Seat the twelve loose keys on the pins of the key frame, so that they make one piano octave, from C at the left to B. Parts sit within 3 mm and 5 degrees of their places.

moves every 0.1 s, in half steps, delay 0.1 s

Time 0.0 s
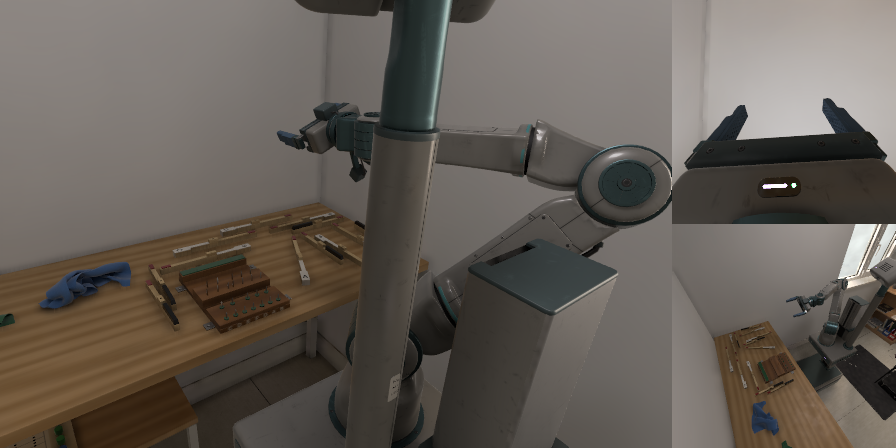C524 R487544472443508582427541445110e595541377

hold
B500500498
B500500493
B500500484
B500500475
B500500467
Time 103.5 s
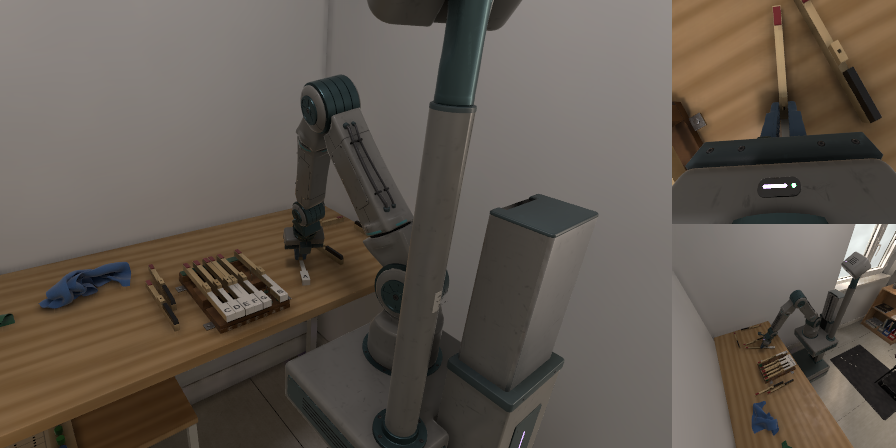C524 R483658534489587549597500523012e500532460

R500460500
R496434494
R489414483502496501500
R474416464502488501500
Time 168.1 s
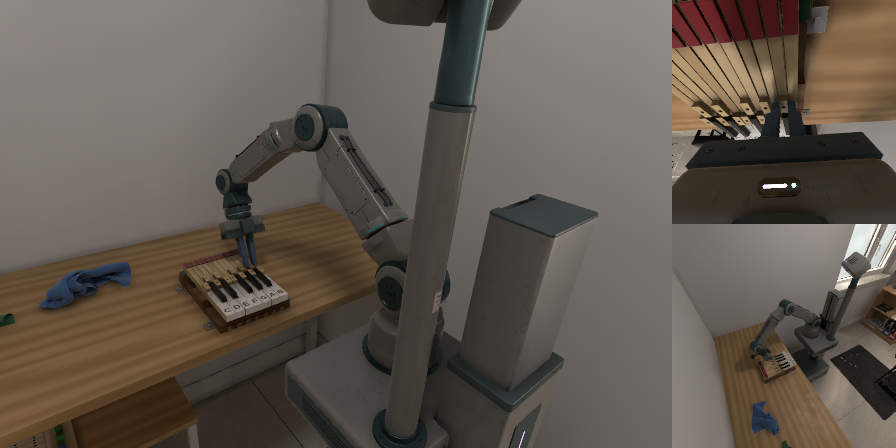C524 R452648500526589462579502561011e495547478

hold
hold
R498496499
R500480500
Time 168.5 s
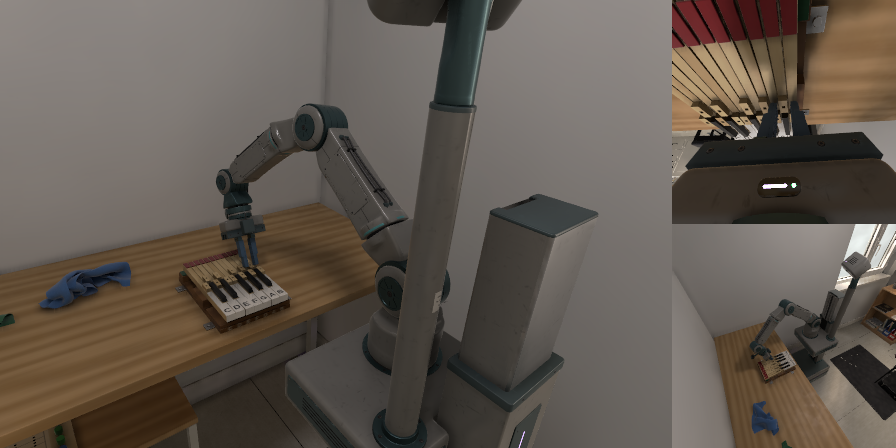C524 R452648500526589462579502561018e495547478

R500462500
R500448500
R500446500
R500464500
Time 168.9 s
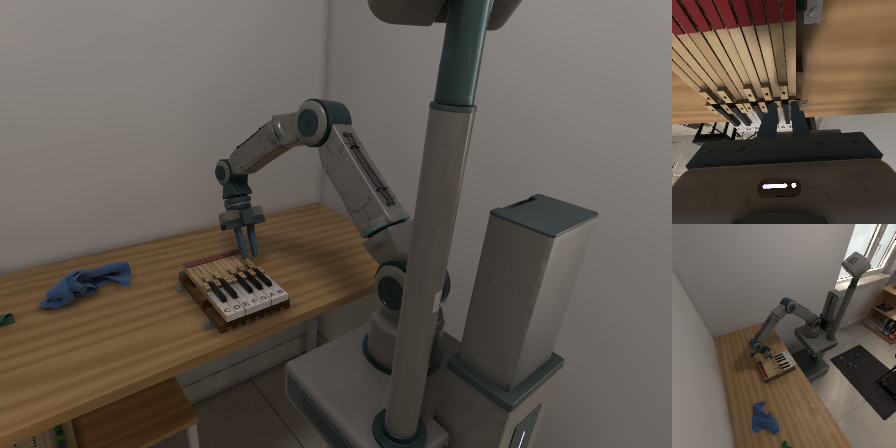C524 R452640500526589463579502561018e497545476

hold
R500500500
hold
R501494498500500500540
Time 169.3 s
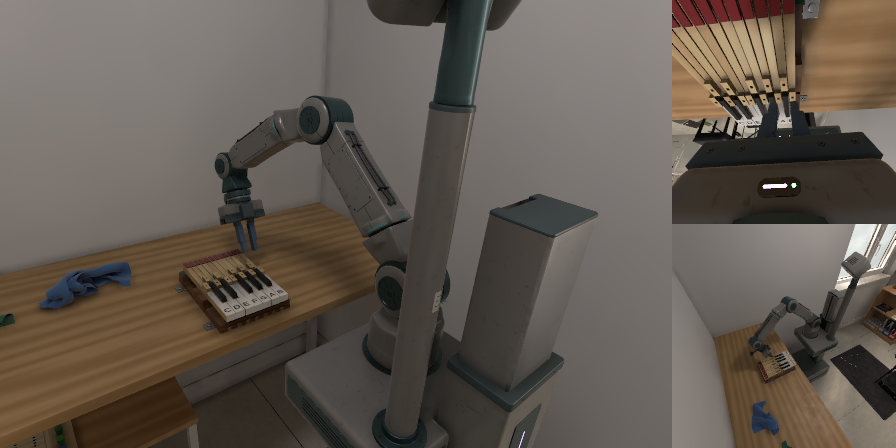C524 R452637500526589462579502561018e498543475

R503474499500500500540
R506448496500500500540
R515432486500500500532
R524430479
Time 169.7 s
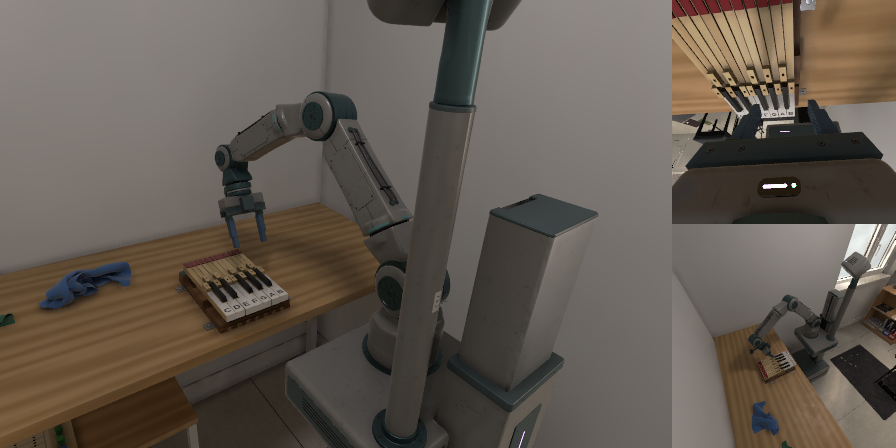C524 R452629499526589463579502561082e500540473

R531438472
R533448471
R528460474
R522468480
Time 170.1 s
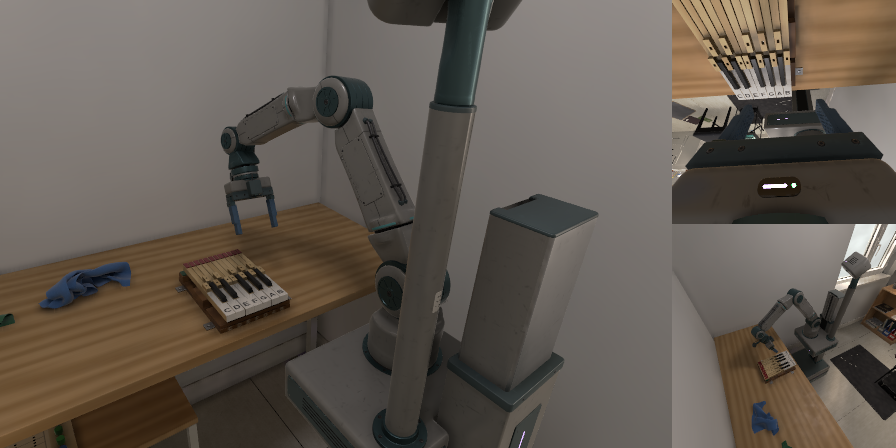C524 R459617494526589463580502561090e507532466

R512482489
R506494496
hold
hold
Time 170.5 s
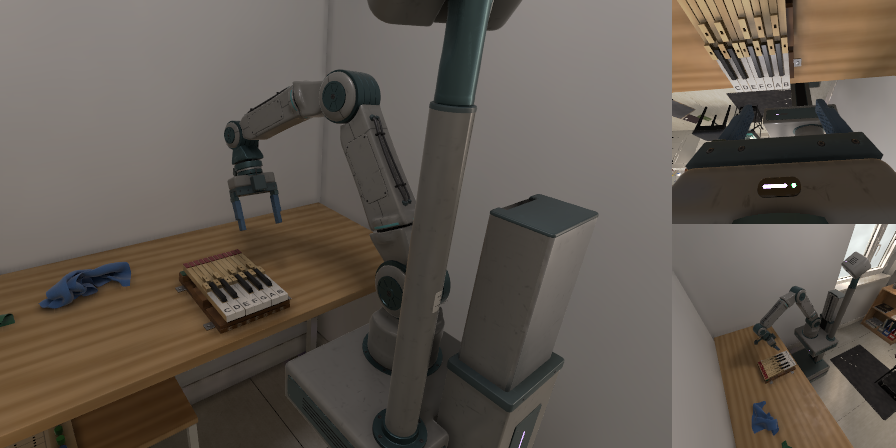C524 R461614491526589462580502561090e510529463

hold
hold
hold
hold
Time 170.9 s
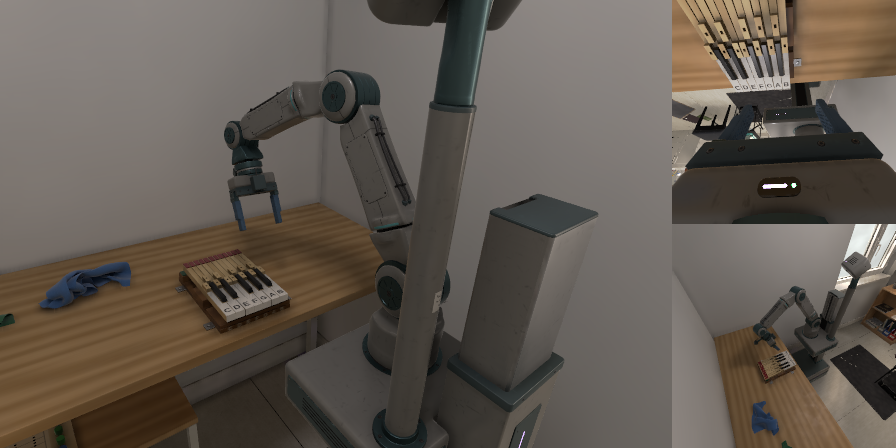C524 R461614491526589462580502561090e510529463

hold
hold
hold
hold
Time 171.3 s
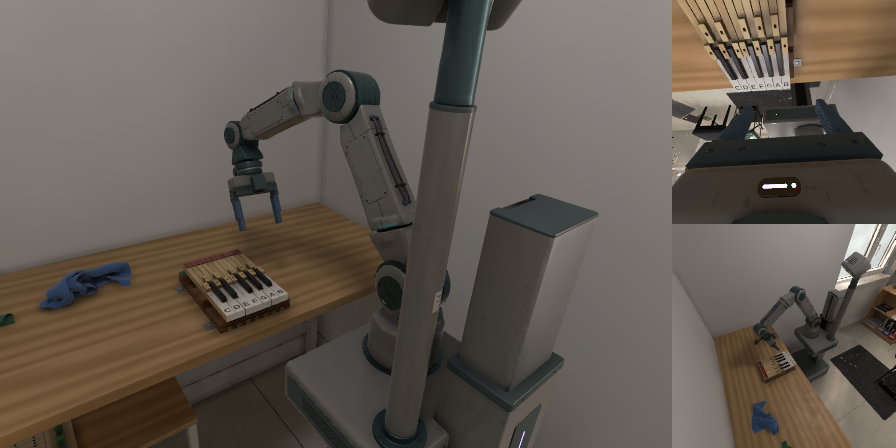C524 R461614491526589462580502561090e510529463

done
